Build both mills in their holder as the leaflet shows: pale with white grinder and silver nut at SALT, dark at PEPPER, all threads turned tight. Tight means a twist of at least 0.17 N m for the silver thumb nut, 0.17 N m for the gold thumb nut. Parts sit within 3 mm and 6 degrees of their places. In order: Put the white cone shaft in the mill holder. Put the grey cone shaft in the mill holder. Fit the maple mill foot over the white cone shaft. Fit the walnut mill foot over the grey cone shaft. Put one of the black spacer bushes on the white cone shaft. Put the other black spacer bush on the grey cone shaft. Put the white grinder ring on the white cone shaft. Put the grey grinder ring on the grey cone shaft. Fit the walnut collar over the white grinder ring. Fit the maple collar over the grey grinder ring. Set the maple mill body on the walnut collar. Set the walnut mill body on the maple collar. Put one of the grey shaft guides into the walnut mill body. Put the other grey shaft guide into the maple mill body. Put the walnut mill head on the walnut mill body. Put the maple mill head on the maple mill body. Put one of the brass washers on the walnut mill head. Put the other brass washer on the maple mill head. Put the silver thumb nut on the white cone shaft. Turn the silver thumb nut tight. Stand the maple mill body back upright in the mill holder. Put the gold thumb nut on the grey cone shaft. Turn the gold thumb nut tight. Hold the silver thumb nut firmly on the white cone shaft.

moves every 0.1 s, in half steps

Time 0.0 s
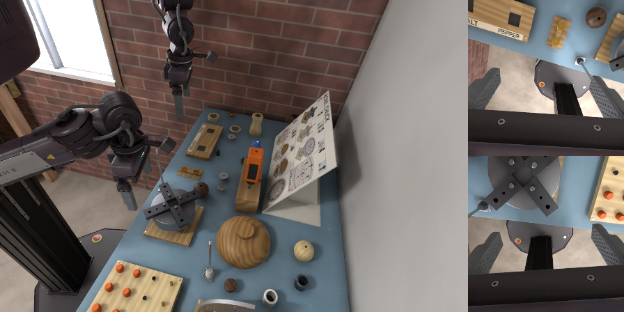C542 R453621350500600500498500400110e373592317 L471601418500600500498500400110e435507477

R499498498 L498498497
L501498494499502498500
L509500483496506495500
R496500498 L525500460493514491500
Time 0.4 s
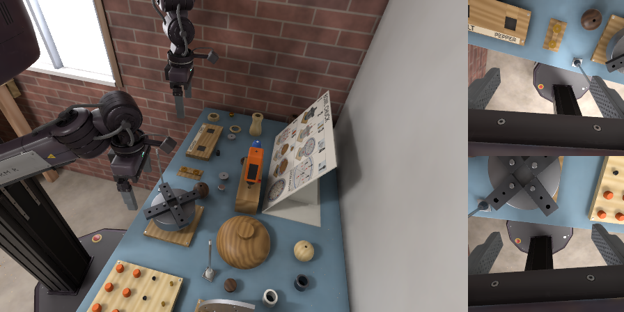C542 R453621350500600500498500400110e373592317 L473601415502600497495498400110e435507477

L543500431487524483500e519524482
L559496403480530475500e521534481
L571490382476536468500e527538469
Re503502500 L579480360472540461500e529548465
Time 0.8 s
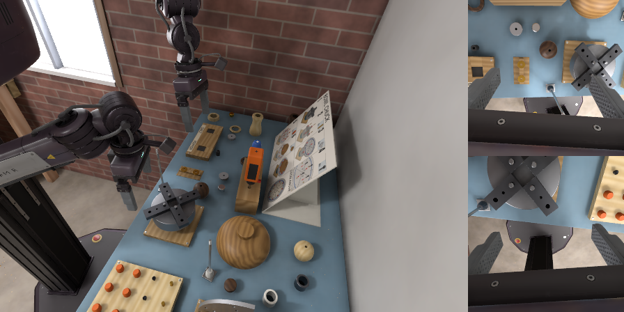C542 R453621350500600500498500400110e373592317 L487600393519596479469486406110e440513472

R499498498 L585464345472538454500e527558459
L590448339470532448500e524570456
L594434344469526443500e519574452
L596422362472514444500e512580453
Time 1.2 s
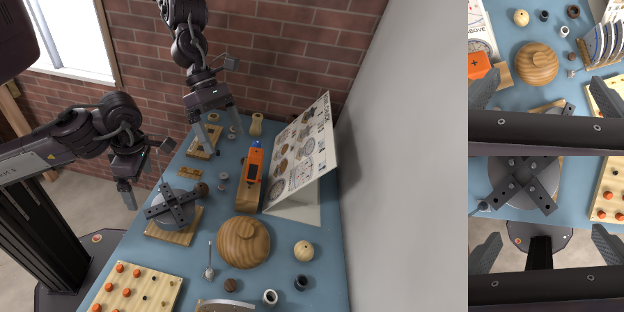C542 R453621350500600500498500400110e373591317 L508588359546575452442485420110e446527462

L598418391474502447500e504590449
L597424430480488452500e494592449
L596440471487476460500e484592449
L590466509492466471500e476588450
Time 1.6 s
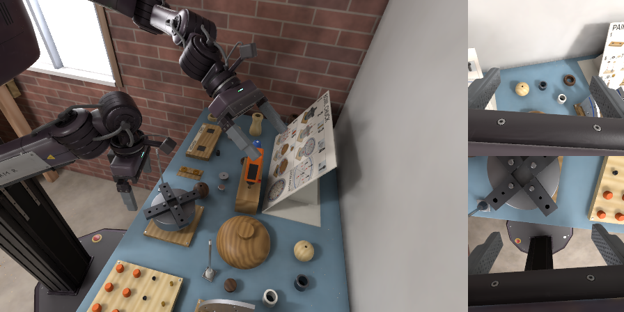C542 R453621350500600500498500400110e373592317 L530574346572550452448493415110e445547450

L580498542498462484500e471582449
L565526564505460496500e466574453
L546550576508460507500e466564456
L526566576508466514500e465554461
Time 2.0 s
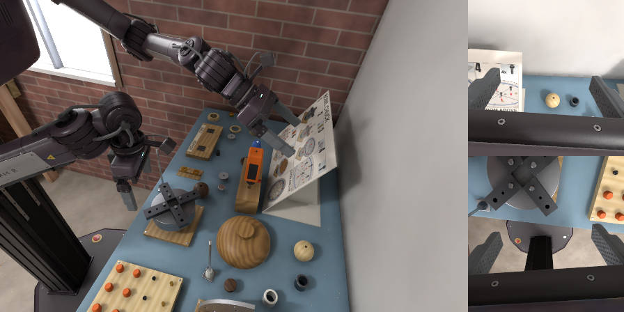C542 R453621350500600500498500400110e373592317 L543582360582552476474496403110e438563440

L510572571509472515500e469542466
L498566560508476517500e475532474
L494552545507484515500e484522479
L494532525505490509500e492510486
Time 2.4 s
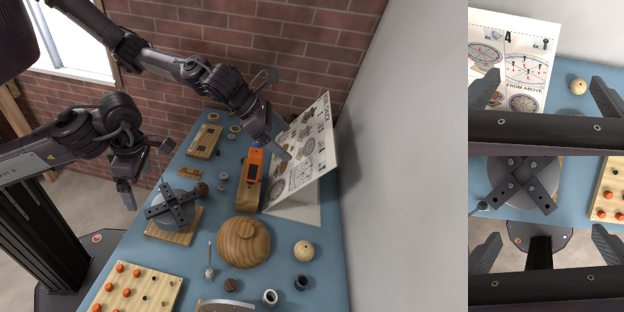C542 R453621350500600500498500400110e373592317 L543595371578563491489500401110e432571435

L496512511e497502492
hold
L497498500
hold
L497498500
hold
L496498501
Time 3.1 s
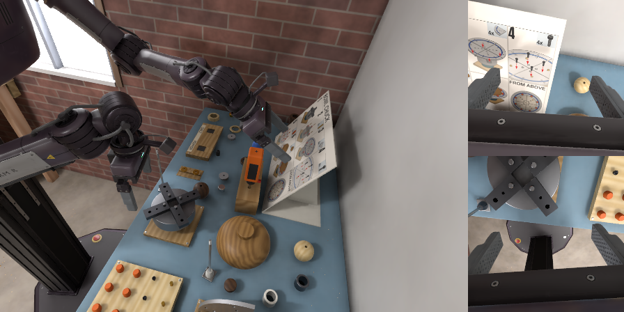C542 R453621350500600500498500400110e373591317 L543596372577563492490500400110e431571434

L494496499
hold
hold
R510508490499502493460
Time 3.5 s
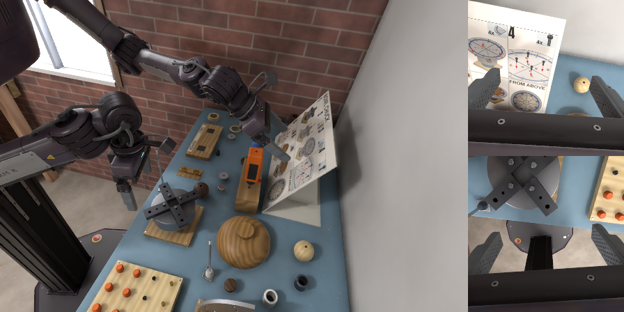C542 R453621350500600500498500400110e373591317 L543596372577563492490500400110e431571434

R521518478501504484460
R531526468500508477460
R541530461498510471500 L497498500
R544534459498508468500
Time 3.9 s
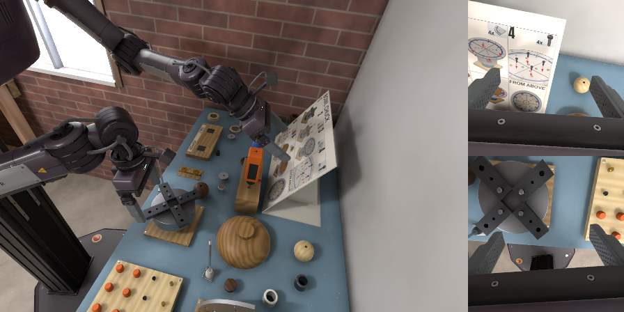C542 R461626343516599499493500400097e371591307 L543596372577563492490500400110e431571434

R544534459498508468460
R544534459497510470460
R545534460497510470463
R543538461497510470500
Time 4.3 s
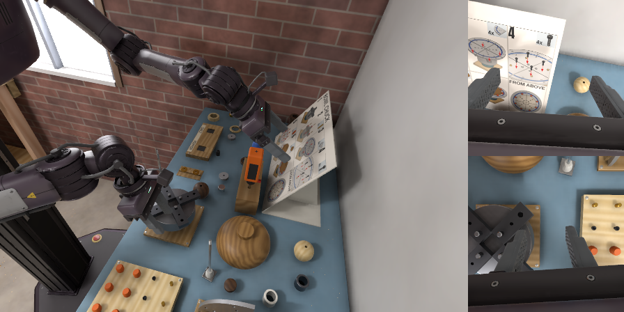C542 R471634334538592494486500401039e374587287 L543596372577563492490500400110e431571434

R543542461496510468500
R542544460494508469500
R539544459495508471500
R528536468496508478500
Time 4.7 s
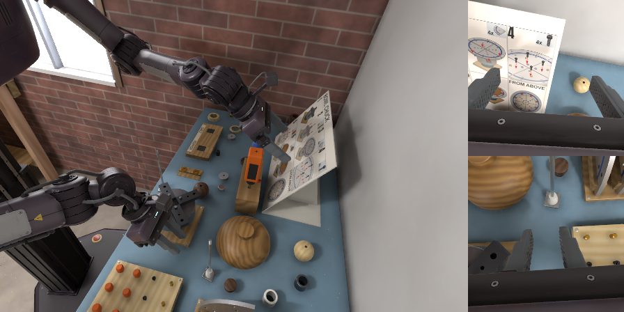C542 R481645325557581488479500402031e385579272 L543596372577563492490500400110e431571434

R518524478496504485500
R508510491498502491500
R500502500
L497498502
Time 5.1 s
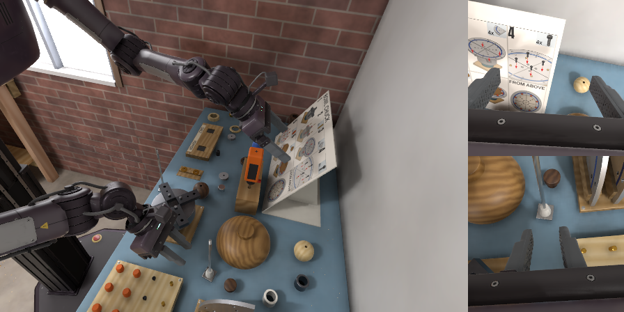C542 R484648321563577485476500403031e387578272 L543596372577563492490500400110e431571434

hold
R498498501
hold
R507502499
R523508497
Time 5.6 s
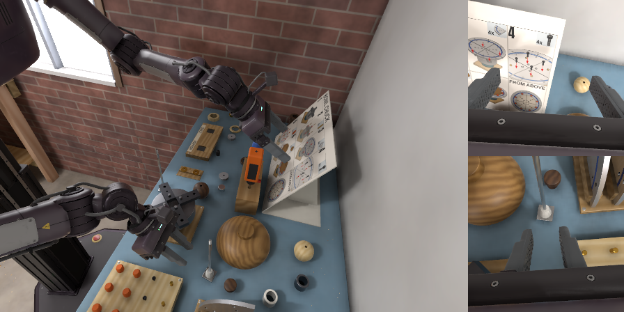C542 R485649321562577485476500403031e387579272 L543596372577563492490500400110e431571434

R542514493
R557520489
R555520490
R539516492
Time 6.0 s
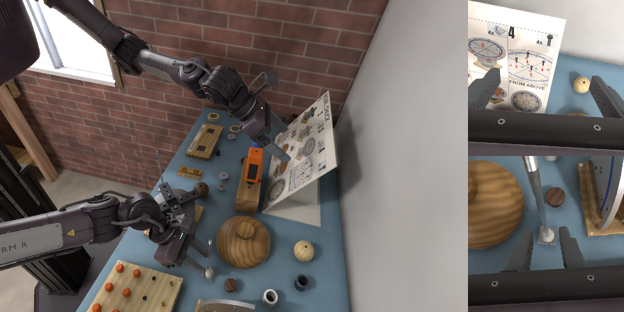C542 R497653319562577485476500403031e392581278 L543596372577563492490500400110e431571434

R522510496500500500468
R512506499
R504502499
hold
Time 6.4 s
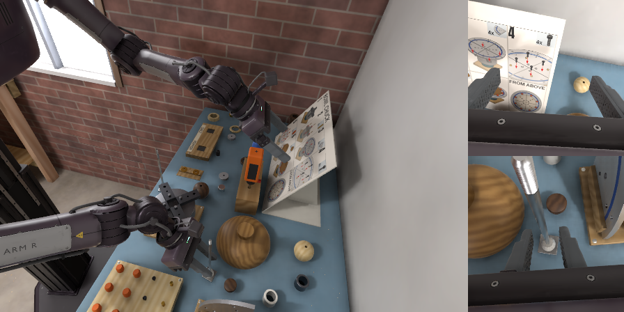C542 R500655318562577485476500403030e394582280 L543596372577563492490500400110e431572434

hold
hold
hold
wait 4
R496498501
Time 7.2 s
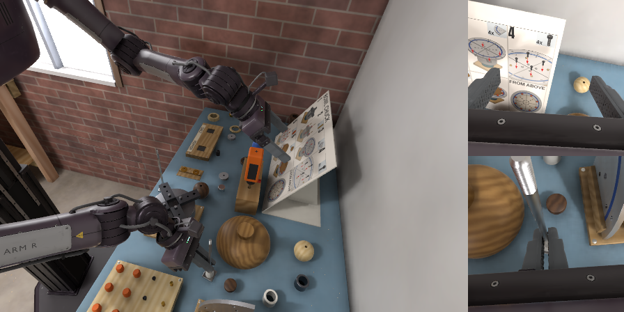C542 R500655318562577485476500403005e394582280 L543596372577563492490500400110e431572434

R494498502
hold
hold
hold
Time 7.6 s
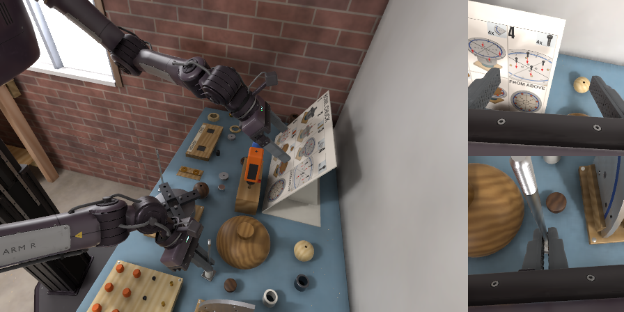C542 R500655318562577485476500403005e394582280 L543596372577563492490500400110e431572434

R498478501e507494492
R498456501
R500432500
R497416502
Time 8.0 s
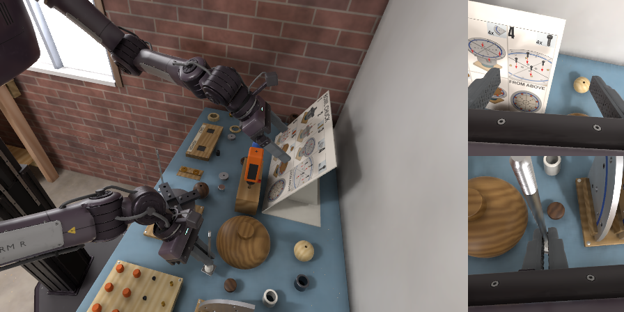C542 R499644318562577485476500403005e393580277 L543596372577563492490500400110e431571434

R498404501
R498402501
R498420501
R500446503
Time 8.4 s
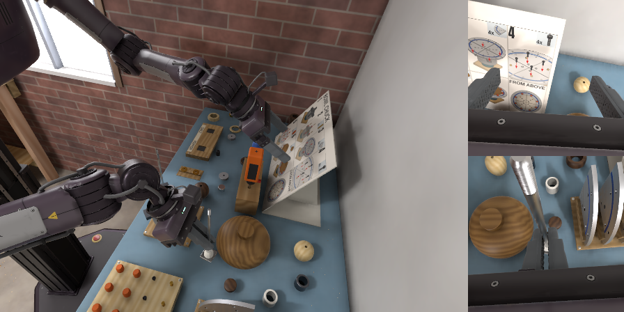C542 R499625318562577485476500403005e391579275 L543596372577563492490500400110e431571434

R500472503
hold
hold
hold
B500506502
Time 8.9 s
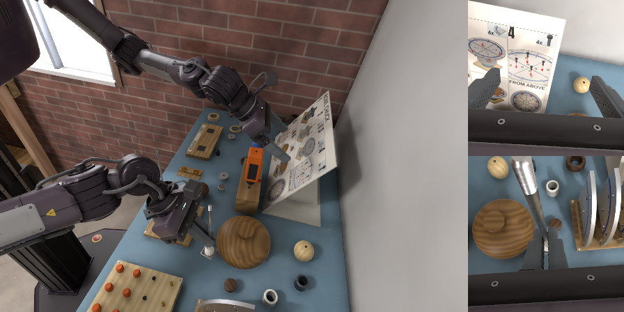C542 R500623318562577485476500403005e390579275 L543596372577563492490500400110e431571434

B500517505
R498496507 B500529509
B500540512
B500548515
